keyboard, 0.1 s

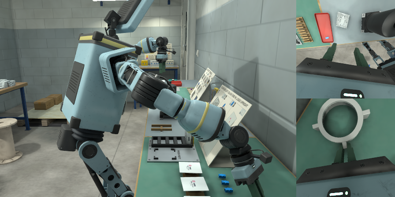R 342 487 618, 35 87 -36, -70 -1 -71, 11. L 100 216 1674, 1 100 1, -38 1 -92, 56. Base. Camera 506, 0 24 97, 100 1 0

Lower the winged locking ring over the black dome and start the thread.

R> r6 x11
